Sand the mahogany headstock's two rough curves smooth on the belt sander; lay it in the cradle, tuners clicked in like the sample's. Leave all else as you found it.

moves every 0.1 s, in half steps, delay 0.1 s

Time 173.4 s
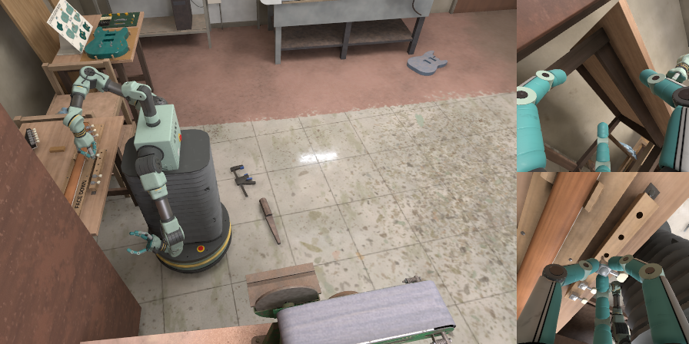C549 R271848591500600500598500520015t500486646i515508646m487507646e276775660 L322928509418443494556418511104t500560646i552470647m448470647e386896495

R450488637500472500500
R450490637500472500500e542504609
R448488638500472500500
R449490635501472502500m517494491
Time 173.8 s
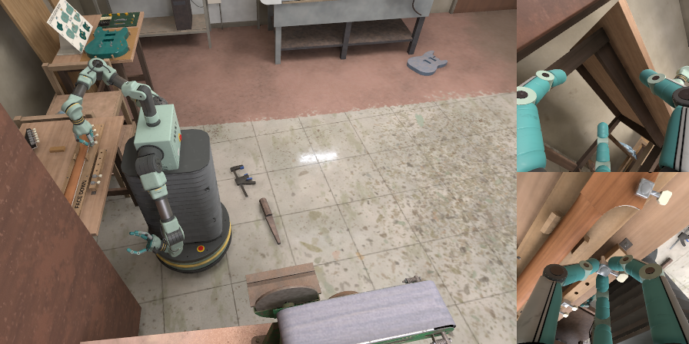C549 R262846612500600499594500535015t500486646i515508646m487507646e282776679 L322928509418443494556418511104t500560646i552470647m448470647e386896495

R451490629503474501500
R455494617503476501500
R469506586502482499500
R480520557
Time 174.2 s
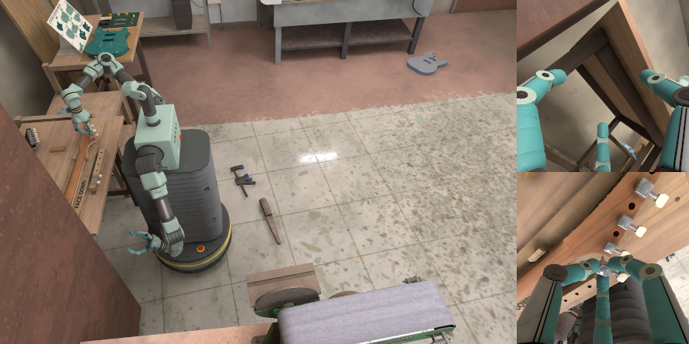C549 R254845633500600500588500548015t500486646i515508646m487507646e289777694 L322928509418443494556418511104t500560646i552470647m448470647e386896495

R492522527
R498514511501498502500t500510495i481493490m517494491
R501502502
hold
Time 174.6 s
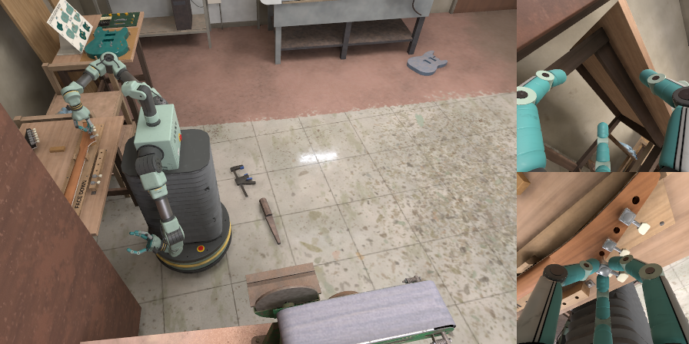C549 R251848641501600500585499552015t500486646i515508646m487507646e290780698 L322928509418443494556418511104t500560646i552470647m448470647e386896495

hold
R501504497503500498500
R498512494507498493500
R498520494
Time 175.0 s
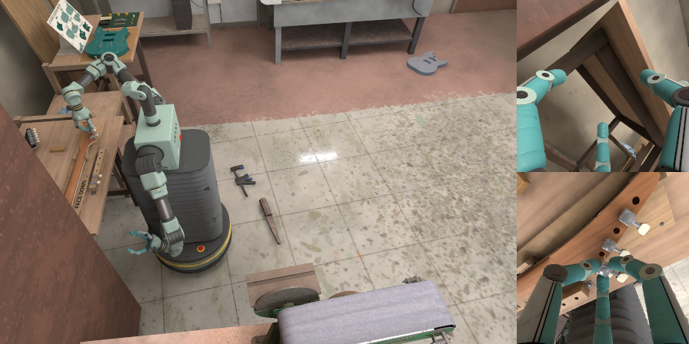C549 R251849640500600500585500553015t500486646i515508646m487507646e290780698 L322928509418443494556418511104t500560646i552470647m448470647e386896495

R498522494
R502524499
R503522501
hold
